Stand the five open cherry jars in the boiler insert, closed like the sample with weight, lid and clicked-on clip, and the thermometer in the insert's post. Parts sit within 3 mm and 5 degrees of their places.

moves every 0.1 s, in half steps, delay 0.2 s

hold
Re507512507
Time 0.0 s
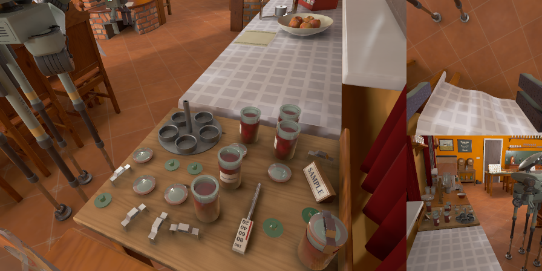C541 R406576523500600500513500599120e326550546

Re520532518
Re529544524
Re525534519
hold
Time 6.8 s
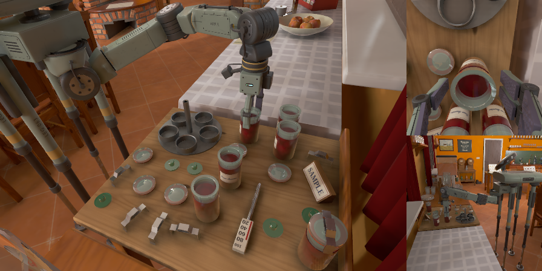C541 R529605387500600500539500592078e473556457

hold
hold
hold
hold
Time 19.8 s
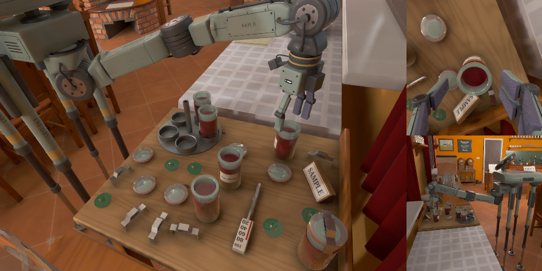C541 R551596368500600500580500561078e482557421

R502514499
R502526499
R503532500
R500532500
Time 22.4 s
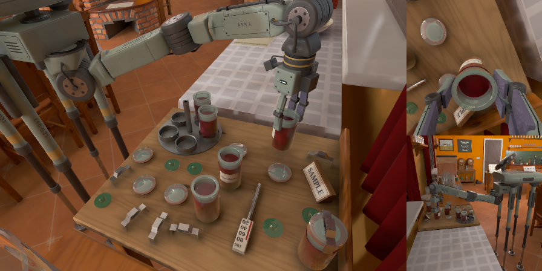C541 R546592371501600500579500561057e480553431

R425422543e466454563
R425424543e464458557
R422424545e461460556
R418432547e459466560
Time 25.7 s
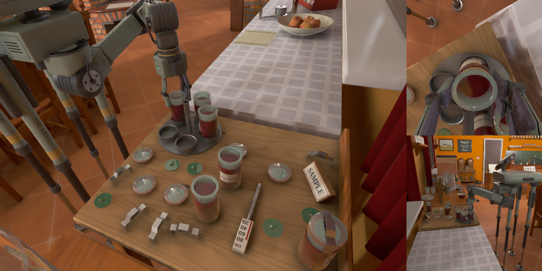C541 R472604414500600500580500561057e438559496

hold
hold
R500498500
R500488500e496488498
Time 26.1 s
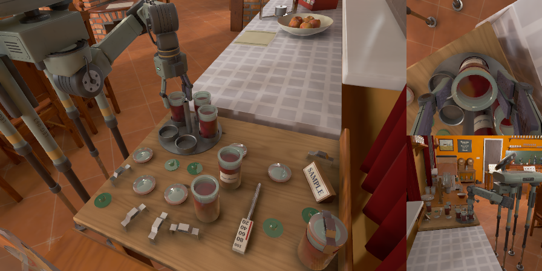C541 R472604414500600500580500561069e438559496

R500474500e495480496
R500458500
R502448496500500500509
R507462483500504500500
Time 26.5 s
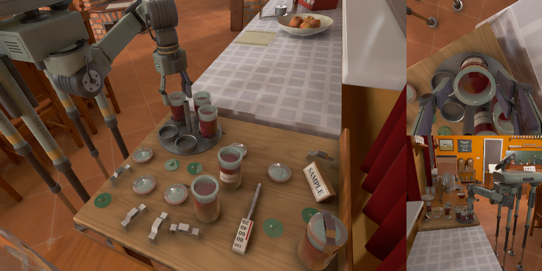C541 R472600414500600500580500561069e437557496

R519482465500508500500
R534496440500514500500
R545498417500518500500e575478433
R551500406500520500500e579478421
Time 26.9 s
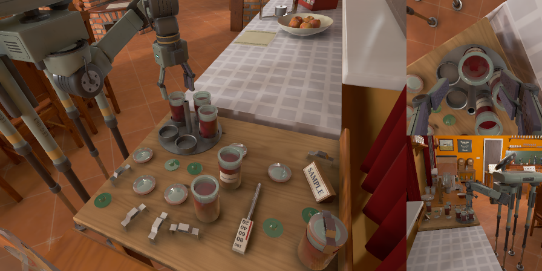C541 R477593407500600500583500556077e445552489

R553500402500522500500e578486413
R553502402499522498500e572492411
R555500401499520498500e565494408
R554500399499522498500e560498404
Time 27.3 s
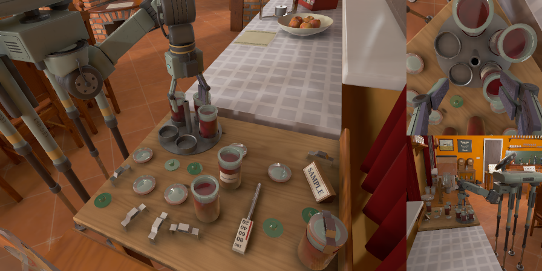C541 R488593386499600500591500542077e461549471

R554502399499522498500e553504402
R555502401499522498500e546506402
R554502403499520498500e539508399
R553506404499520498500e532512402
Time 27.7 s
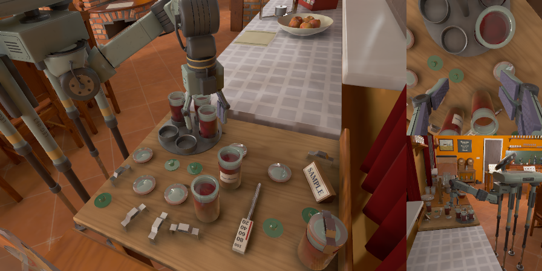C541 R499593365499600501596501527077e473549449

R547512413498518497500e525514410
R534512437498514497500
R522510462499508498500
R511508485499504498500
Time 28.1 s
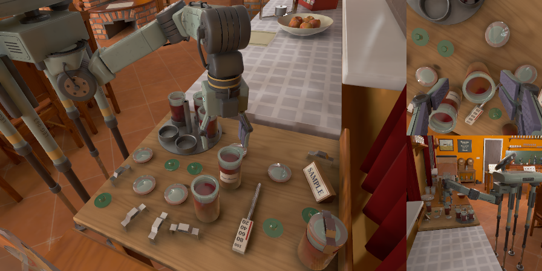C541 R509595347499600500599501514077e479551430

hold
R500500500
hold
R500502500
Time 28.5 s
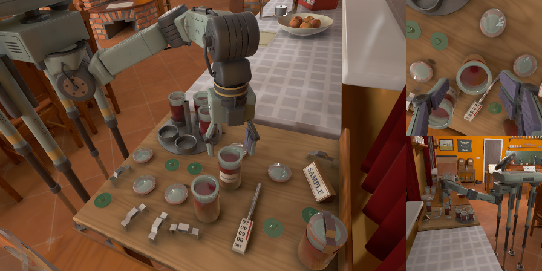C541 R510596345500600500599500513078e479552428

R501512502
R500524503
R500532503
R501532502
R501526502
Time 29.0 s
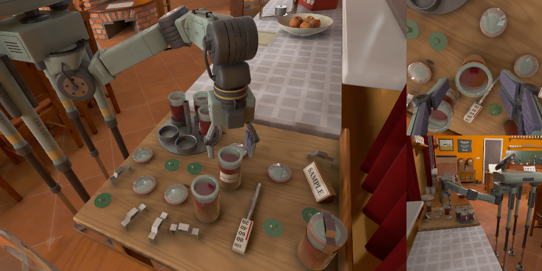C541 R510599345500600500599500513077e480555429

R500518500
R500510500
R500508500e498496501
hold
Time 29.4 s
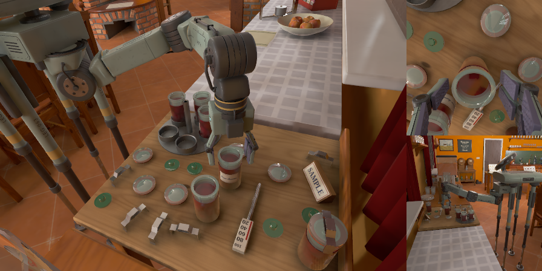C541 R510604345500600500599500513078e481557430

hold
hold
R500500500500500500473
hold
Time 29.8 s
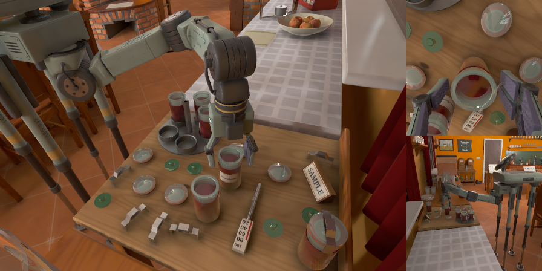C541 R510605345500600500599500513078e481556430

hold
hold
hold
hold
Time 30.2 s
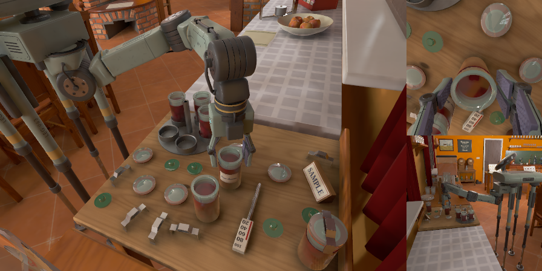C541 R510605345500600500599500513059e481556430

hold
hold
R498494501500500500504
R498482504
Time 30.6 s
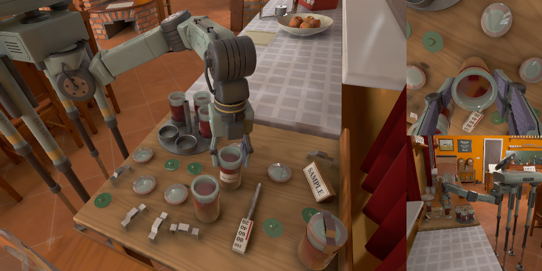C541 R510605345500600500599500513057e481556430

R488460514
R473436528
R458426544e478460545
R445432558e472460558
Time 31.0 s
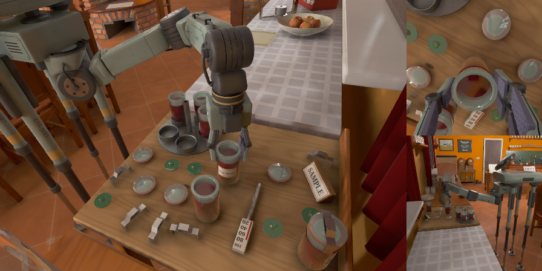C541 R507598348500600500599500513057e479553433

R438450568e471470569
R432470574e469482578
R429486579e467492582
R427494578e464498581
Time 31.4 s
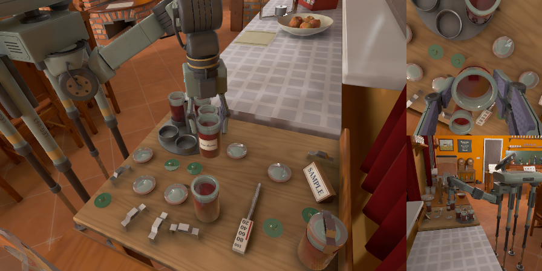C541 R495587362501600499599499513057e473547448

R427498578e461504581
R427498578e457506579
R427500578e455510575
R429504577e452516575
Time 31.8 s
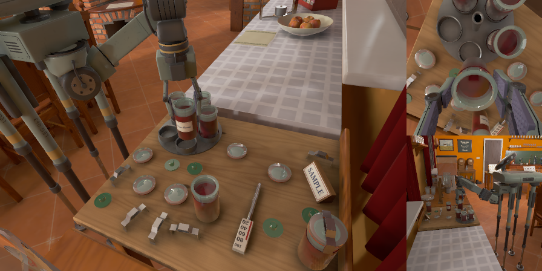C541 R479587379501600499599499513057e464547466

R438516568e457522567
R452534553e466528553
R469540532
R484534516
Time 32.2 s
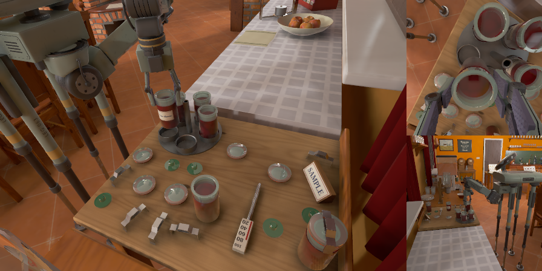C541 R466590393501600500599499513057e455552480

R496518505
hold
hold
hold
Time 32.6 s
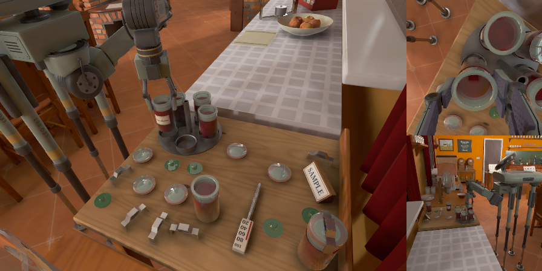C541 R464596395500600500599500513057e454555483

R498514501
R498528501
R498532501
R499524498
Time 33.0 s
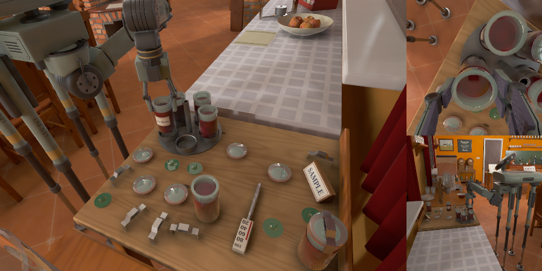C541 R464599395500600500599500513057e454556483

R500518500
R500514500e497500502
R500508500
R500504500500500500512
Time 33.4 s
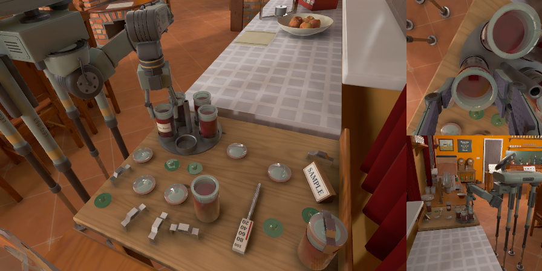C541 R464604395500600500599500513057e454558484

R500502500
hold
hold
R500498500
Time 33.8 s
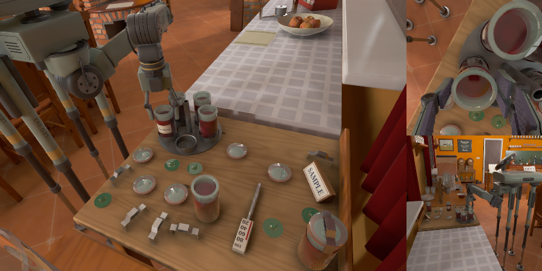C541 R464604395500600500599500513070e454558484

R500486500
R500472500
R500446497
R503426493500500500509
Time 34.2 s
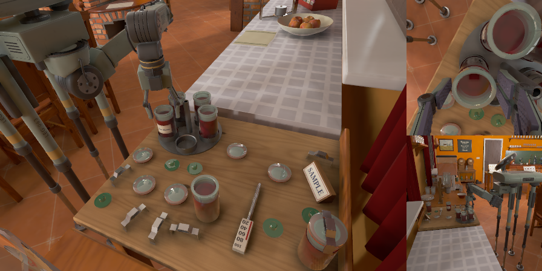C541 R464601395500600500599500513069e454557483

R510424473500502500500e510452466
R522436451
R533458425502504499500
R539482409500504500500
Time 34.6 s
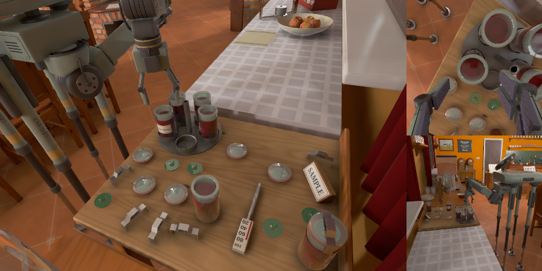C541 R466586389500600500599500512078e457548476

R544494399500506500500e548474405
R545500400499506498500e541478405
R545500397499506498500e542490403
R545500397499504498500e551520396
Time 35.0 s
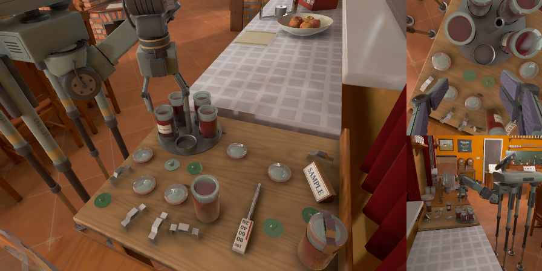C541 R475583369500600501600500508078e467543457

R545502400499504498500e545526397
R545506400499506498500e530514401
R543514401499506498500e520508403
R543526404499504498500e515514406
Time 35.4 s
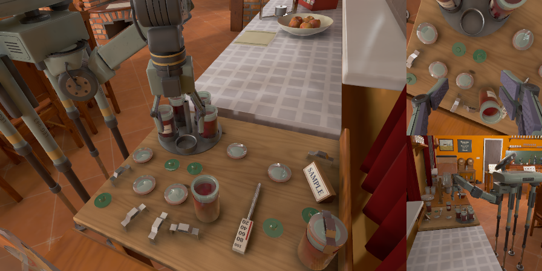C541 R485583348499600501600501504078e476545434

R540544411499504498500e513524418
R534556423498504497500e512530430
R526552443e509528450
R516536464499502498500e504520471
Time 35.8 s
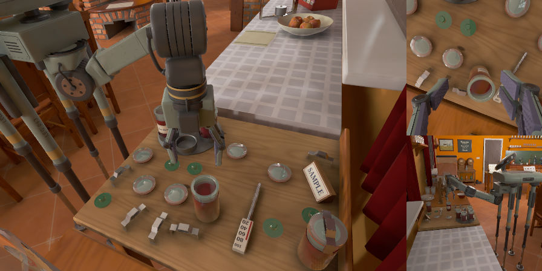C541 R493591329500600501600500501078e479550415

R509516484
hold
hold
hold
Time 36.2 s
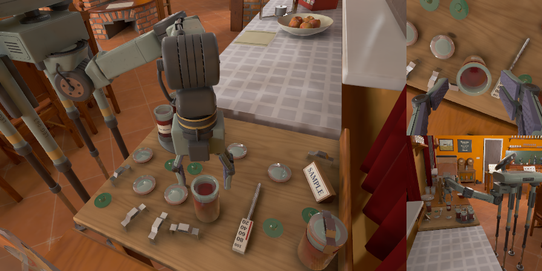C541 R495596324500600501600500500078e479552411

R500514500
R499528498
R499534498498500501500
R500532500
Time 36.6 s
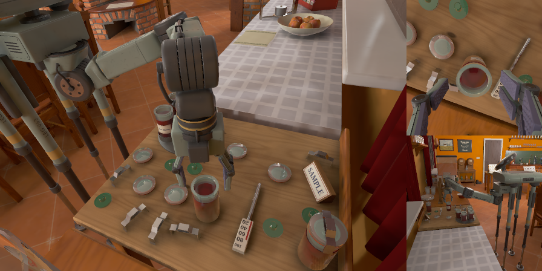C541 R495599324500600500600500500078e480554411

R501526502
R500518500
R499510498
R500508500
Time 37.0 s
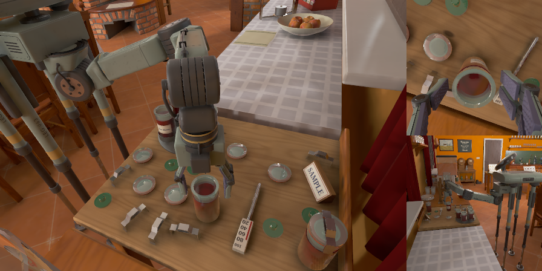C541 R495604324500600500600500500078e481557412

hold
hold
R500500500500500500473
hold
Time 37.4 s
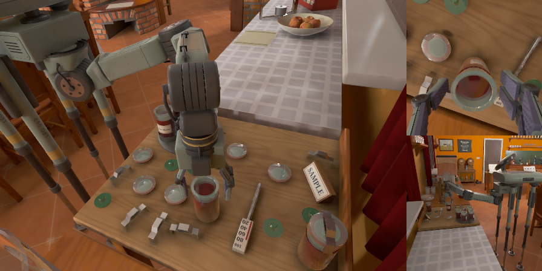C541 R495605324500600500600500500078e481558412

hold
hold
hold
hold
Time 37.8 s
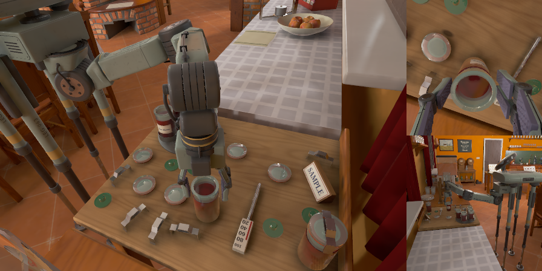C541 R495605324500600500600500500063e481558412

hold
hold
R500498500500500500493
R500490500500500500504e497488500
R500476503
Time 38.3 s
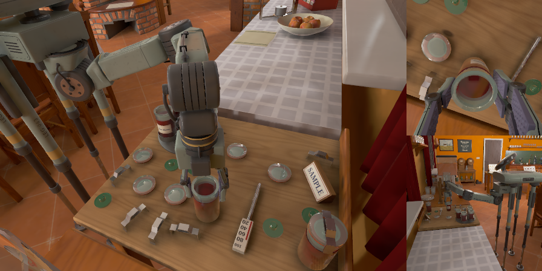C541 R495605324500600500600500500057e481558412

R494460516500502500500
R489450537500504500500
R485460562500508500500
R478476584500512500500e494486582
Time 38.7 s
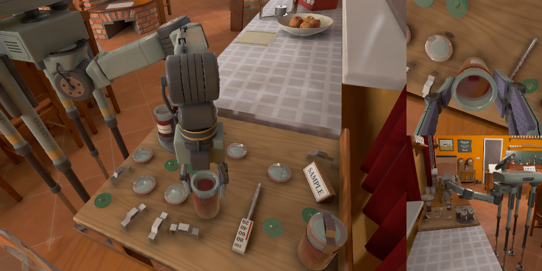C541 R494600326500600500600500499057e480554415

R473490594500512500500e491490595
R473496597500512500500e489500596
R474498599501514502500e486508595
R474500599501514502500e481510594
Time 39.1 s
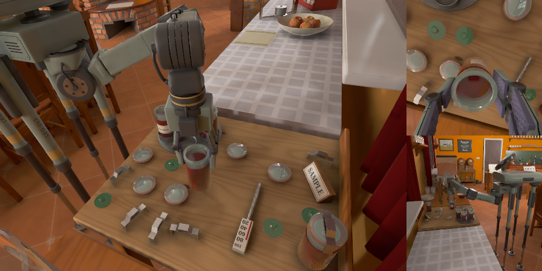C541 R490595344501600499600499491057e479552435

R472498600501512502500e475510593
R472498600501512502500e469514592
R475498593501512502500e468518583
R479498581501512502500e469518571
